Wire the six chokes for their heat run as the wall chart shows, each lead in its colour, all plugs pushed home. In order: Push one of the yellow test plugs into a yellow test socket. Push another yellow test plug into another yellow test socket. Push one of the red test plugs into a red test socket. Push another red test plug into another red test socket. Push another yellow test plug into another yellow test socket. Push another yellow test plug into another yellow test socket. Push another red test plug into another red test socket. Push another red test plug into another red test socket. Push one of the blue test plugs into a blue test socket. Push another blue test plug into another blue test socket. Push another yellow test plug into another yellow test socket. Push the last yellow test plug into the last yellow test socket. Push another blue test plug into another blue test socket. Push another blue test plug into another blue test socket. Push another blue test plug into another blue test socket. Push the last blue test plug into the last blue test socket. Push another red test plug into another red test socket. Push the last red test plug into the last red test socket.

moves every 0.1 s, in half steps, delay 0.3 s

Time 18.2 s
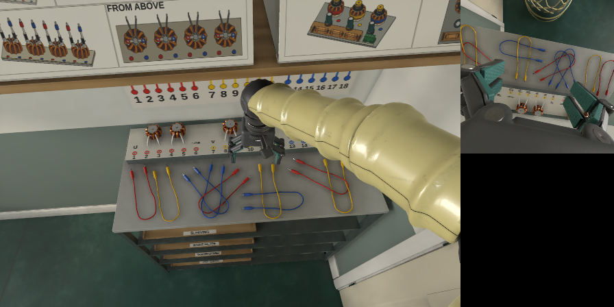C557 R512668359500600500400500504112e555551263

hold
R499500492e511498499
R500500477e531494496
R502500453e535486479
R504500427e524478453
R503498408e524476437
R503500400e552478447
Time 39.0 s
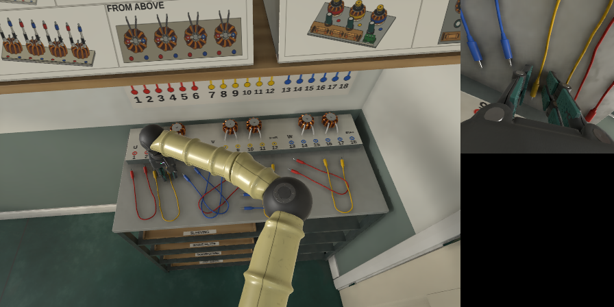C557 R432737385500600500405500469030e529654318

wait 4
R498500499500500500477
hold
hold
hold
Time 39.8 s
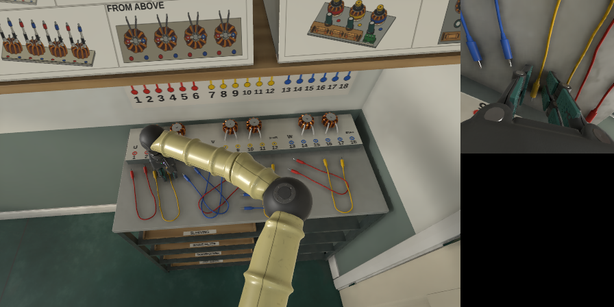C557 R432737385500600500405500469030e529654318

R500494500
R500478500500500500496
R501456496503502500500
R503426487506508502500
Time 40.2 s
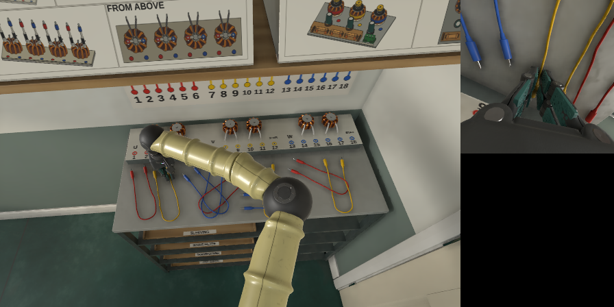C557 R432737385500600500405500469011e529654318

R506408477511516506500
R510410467518528509500
R513422462524536514500
R513430462526540518500
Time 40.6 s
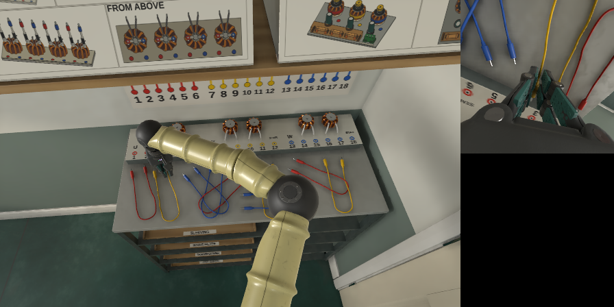C557 R433728384499600502404500472010e531649317

R511434463525542523500e564466454
R509434466526540525500e562474454
R508434468525538527500e559476455
R508430468523538529500e556478455
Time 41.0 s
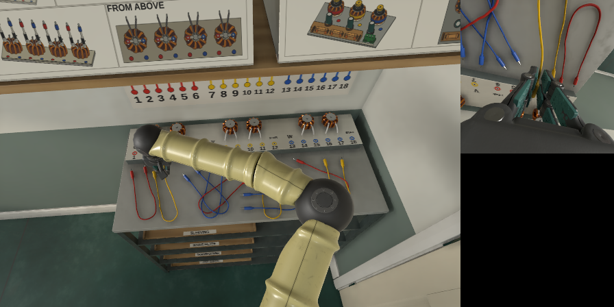C557 R435710376492598521400493495010e544636308

R508430471524536531500
R507428472524534534500
R505426474521532537500
R505424478520530539500e545506462
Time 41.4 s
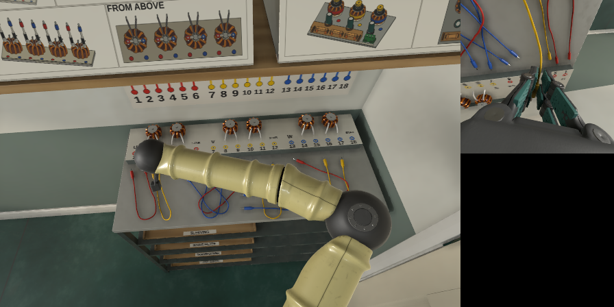C557 R437693368481587545408468524010e557631298

R502422481522526540500e544516466
R501422483521524542500e542520469
R501418486520522546500e538522471
R500416487518520548500e535528474
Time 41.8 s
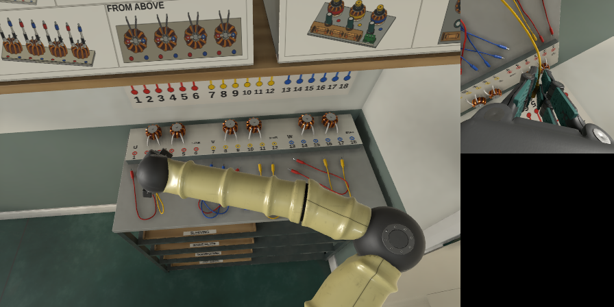C557 R439679363473574561426443535010e567629289

R499416489517516546500e530532481
R499412492516512548500e527538485
R498408493515510545500e521532489
R498412493513506536500e513514490
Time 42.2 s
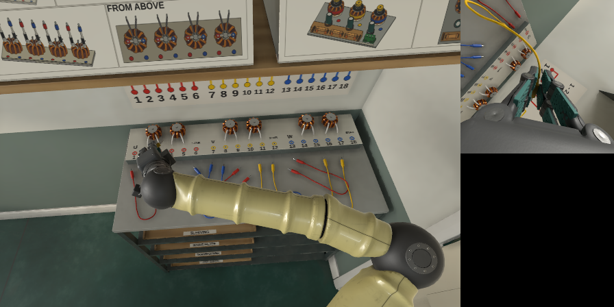C557 R439661360463553576455418536011e575633283

R497420495509502525500e506500492
R497440498504500514500e501492496
R498464499e500492497
R500484500
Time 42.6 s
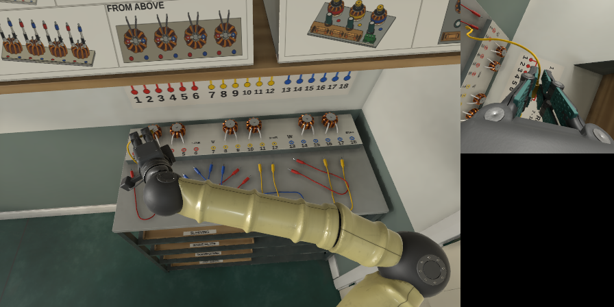C557 R439639358454531583488405529011e580638280

hold
hold
hold
hold
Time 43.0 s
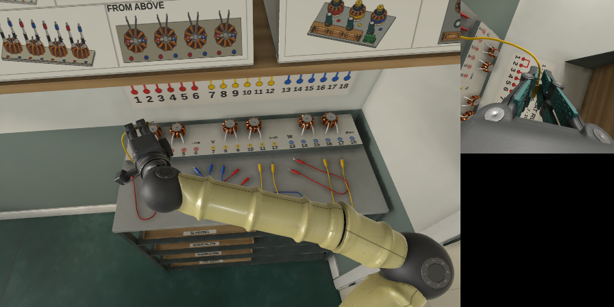C557 R439632357453528584492404528011e580637279

hold
hold
hold
hold
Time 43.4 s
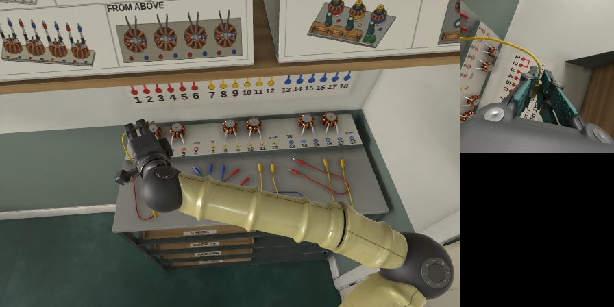C557 R439633357453528584492404528011e580637279

hold
hold
hold
hold
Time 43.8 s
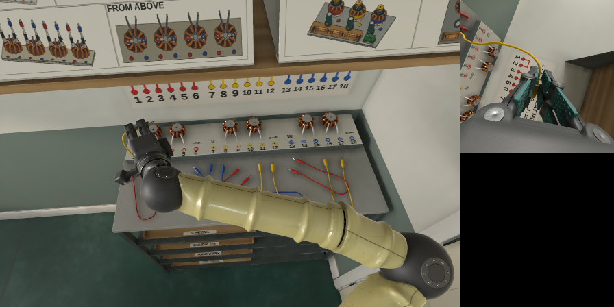C557 R439633357453528584492404528011e580637279

hold
hold
hold
hold
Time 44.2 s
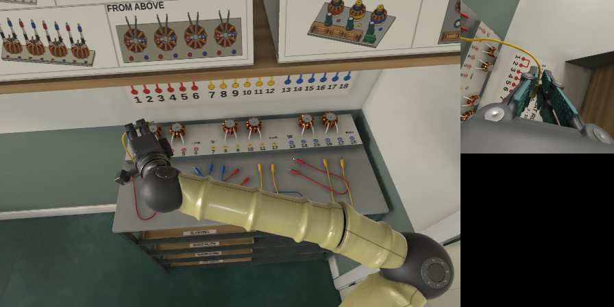C557 R439633357453528584492404528011e580637279

hold
hold
hold
hold
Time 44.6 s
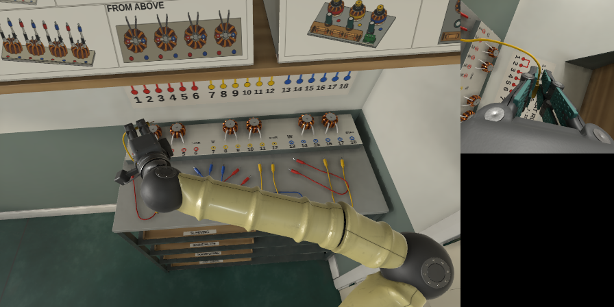C557 R439633357453528584492404528011e580637279

hold
hold
hold
hold
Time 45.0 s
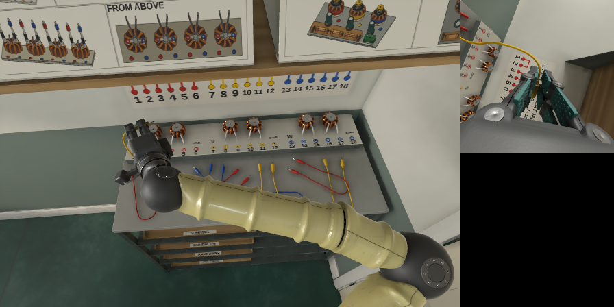C557 R439633357453528584492404528011e580637279

hold
hold
hold
hold
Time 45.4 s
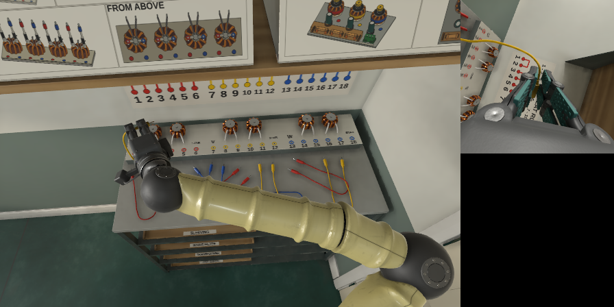C557 R439633357453528584492404528011e580637279

hold
hold
hold
hold
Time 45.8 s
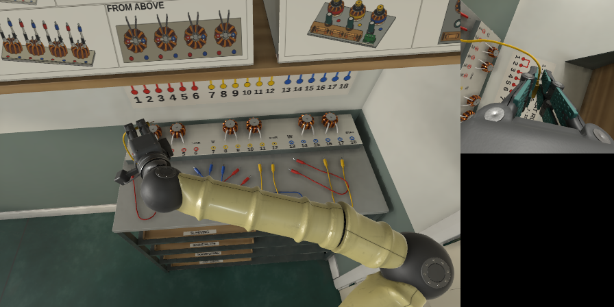C557 R439633357453528584492404528011e580637279

hold
hold
hold
hold
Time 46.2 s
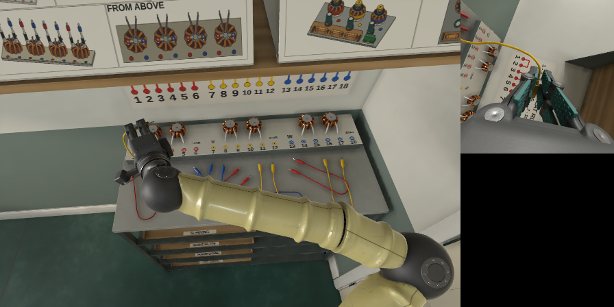C557 R439633357453528584492404528011e580637279

hold
hold
hold
hold
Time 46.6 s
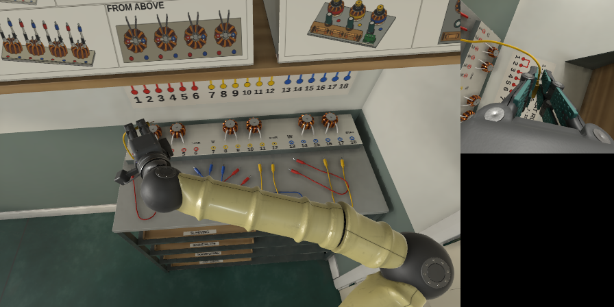C557 R439633357453528584492404528011e580637279

hold
hold
hold
hold
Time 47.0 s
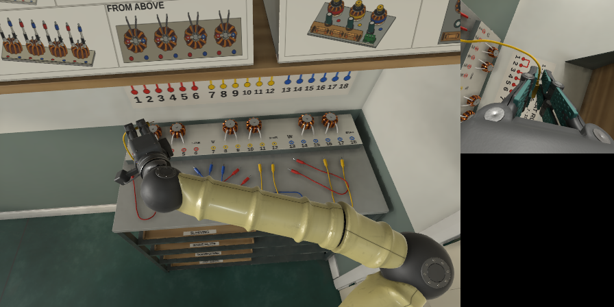C557 R439633357453528584492404528011e580637279

hold
hold
hold
hold
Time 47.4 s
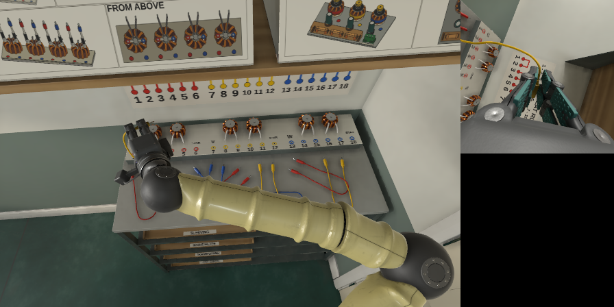C557 R439633357453528584492404528011e580637279

hold
hold
hold
hold
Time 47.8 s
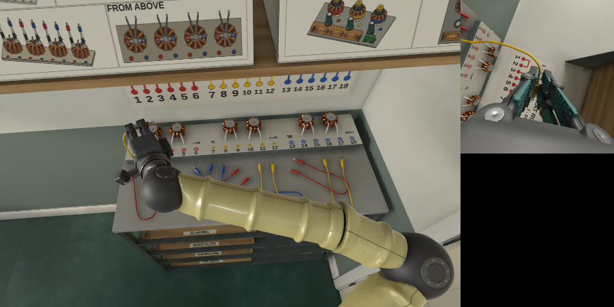C557 R439633357453528584492404528011e580637279

hold
hold
hold
hold
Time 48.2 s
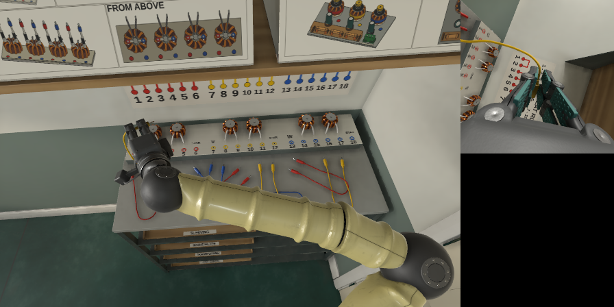C557 R439633357453528584492404528011e580637279

hold
hold
hold
hold
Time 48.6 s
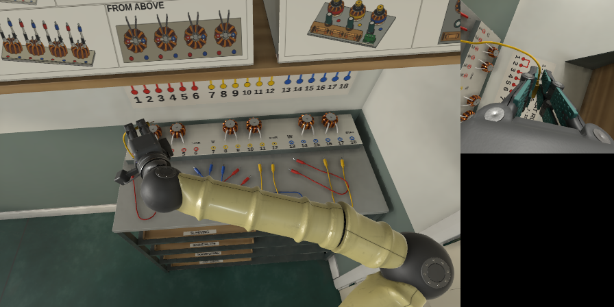C557 R439633357453528584492404528011e580637279

hold
hold
hold
hold
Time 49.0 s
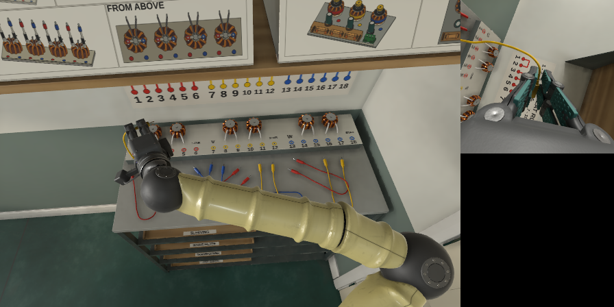C557 R439633357453528584492404528011e580637279

hold
hold
hold
hold
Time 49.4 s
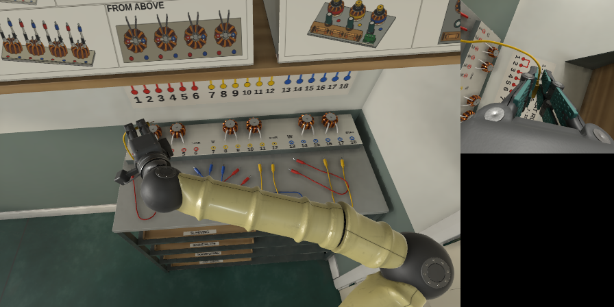C557 R439633357453528584492404528011e580637279

hold
hold
hold
hold
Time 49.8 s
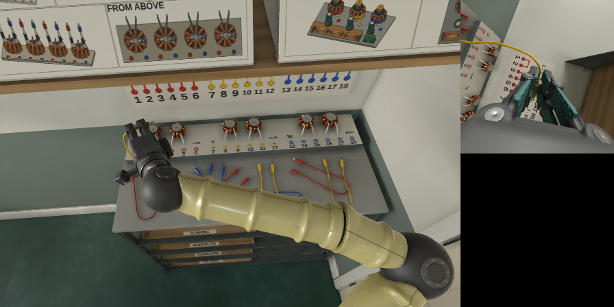C557 R439633357453528584492404528011e580637279

hold
hold
hold
hold
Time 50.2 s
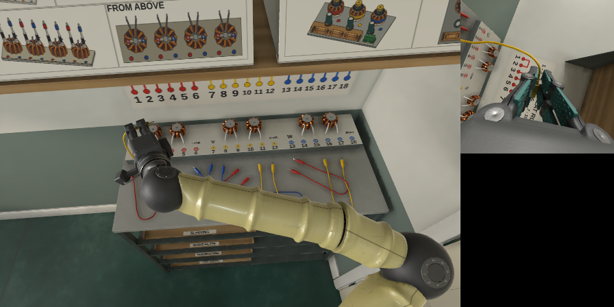C557 R439633357453528584492404528011e580637279

hold
hold
R489504489499502502500
R476510479496504505500
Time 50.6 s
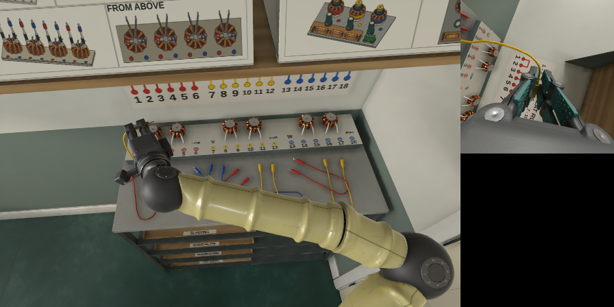C557 R439633357453528584492404528011e580637279

R467528471492510514500
R467548471485516522500
R476562481483524528500e467540548
R488564493484532533500e463552553
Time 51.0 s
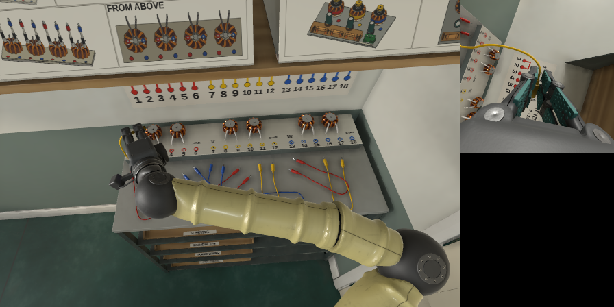C557 R436634354454529584495405530010e579636281

R499564502485540532500e458548553
R505562504486544527500e449540554
R508560506487546526500
R511560511490548525500
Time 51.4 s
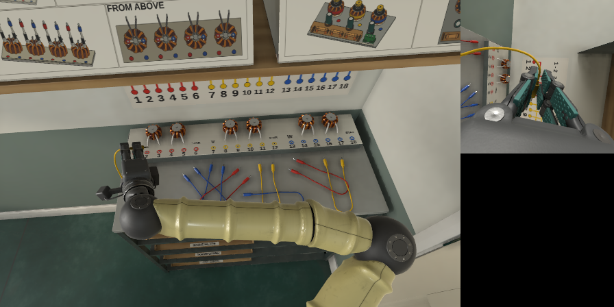C557 R432647351465530589523411539010e572644290

R516560515494550523500
R519556518499550524500
R525552523505548527500e453552537
R531552525507546526500e462558529
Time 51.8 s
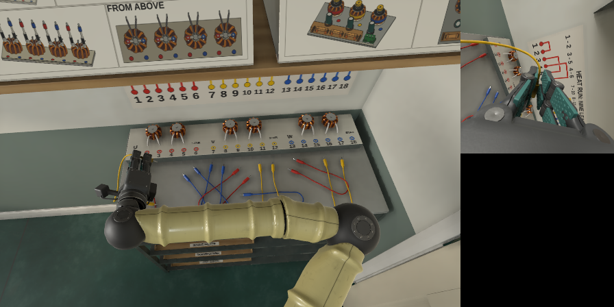C557 R435660353489533594552422534011e561652301

R538548530509544530500e474564520
R541540535512542533500
R544534538516536535500
R546534539519530538500
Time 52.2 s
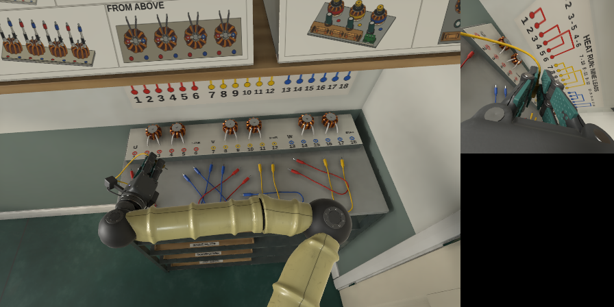C557 R441672357514532594575435511011e552663308

R549528541523526541500
R549528541525518543500
R556532549525506540500
R565540556523492536500
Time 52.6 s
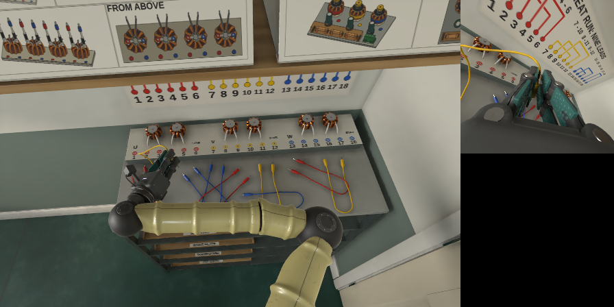C557 R450679366530528591590459483011e551677309

R573544563519478528500e601558411
R576546565515466520500
R578546566517462514500
R578544566518462509500
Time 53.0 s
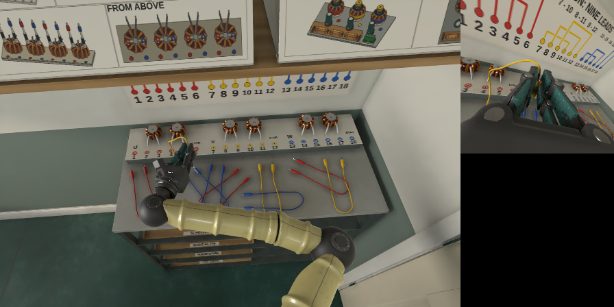C557 R461686375527521594596486476011e562690300

R572556570521472506500
R564566574520482503500
R539572569516490500500
R517570559508496499500e484552498
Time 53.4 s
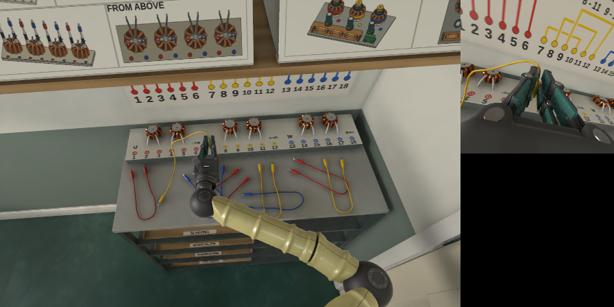C557 R479697392499509600600500501011e582698279

R503552541
R499532524
R499514512
hold
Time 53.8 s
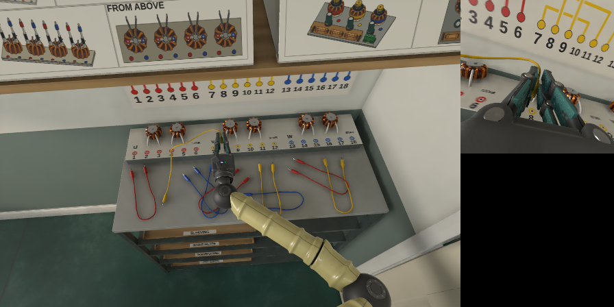C557 R487712406493500600600500507011e583708273

hold
hold
hold
hold
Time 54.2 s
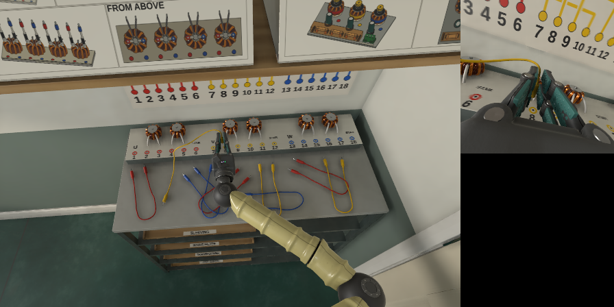C557 R487715408494500600600500506011e582711274

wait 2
R500500500
R503504500
R504508501
R507508501
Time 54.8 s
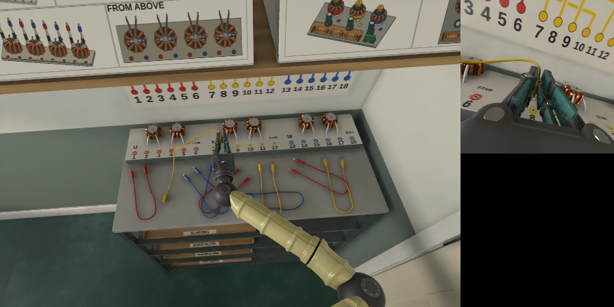C557 R487715408494500600600500506011e582710274

R507508501
R506508499
R506510499
R506510499
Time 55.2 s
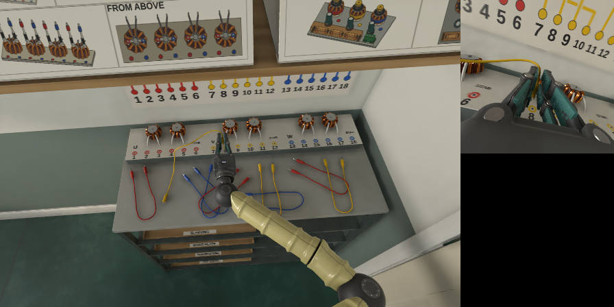C557 R487716408494500600600500506011e582711273

R504508501
R502508501
R500510500
R500512500
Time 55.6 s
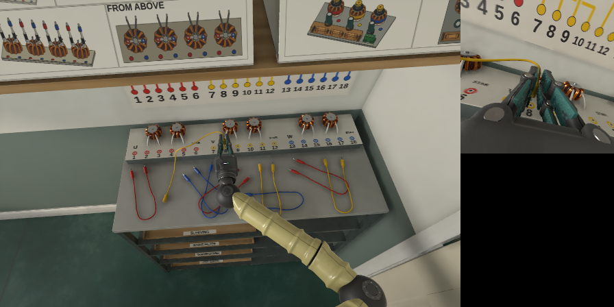C557 R489718408493500600600500507011e582712272

R500510500
R500510500
R500510500
R498512499
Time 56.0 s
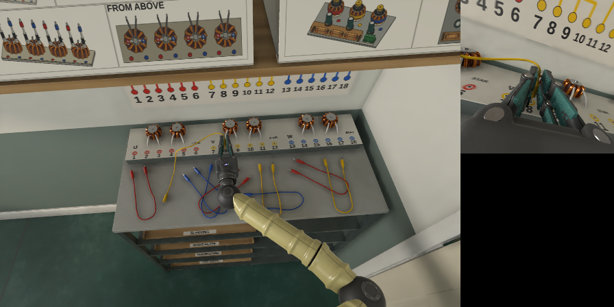C557 R489721408493500600600500507011e582713272

R497514500500500500500
R497516500
R497516500
R499520502
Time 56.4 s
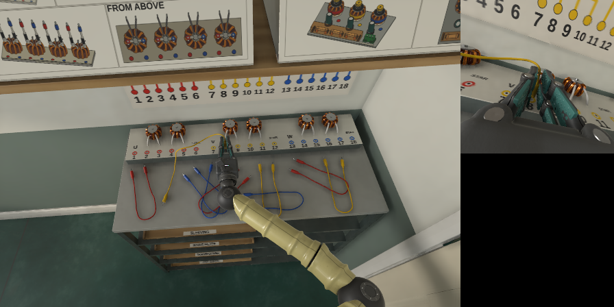C557 R490722408494500600600500506011e582714272

R499520502
hold
R497510500
R497506500
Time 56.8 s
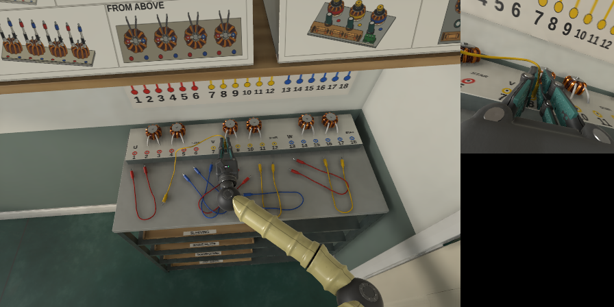C557 R489723408494499600600499506011e581715271

hold
R497504500
hold
hold
